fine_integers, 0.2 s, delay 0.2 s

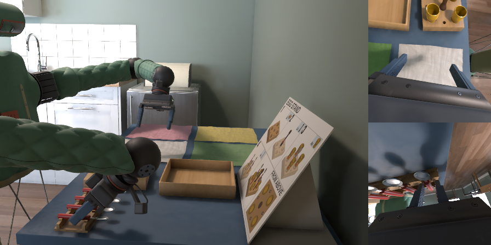R 586 -382 30, -70 -8 -71, 11 -99 0, 28. L 592 181 119, -2 -57 -82, -100 4 0, 109. Base. Camera 976 -1058 419, -20 95 -22, 98 21 2
58609,-38156,3004,28600,1589,-11842,2789,59202,18140,11886,18335,-19030,5807,10901,0,0,0

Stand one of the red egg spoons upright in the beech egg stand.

58285,-38137,2647,28605,1587,-11822,2790,59208,18136,11883,18336,-19030,5808,10901,1,-2,-2
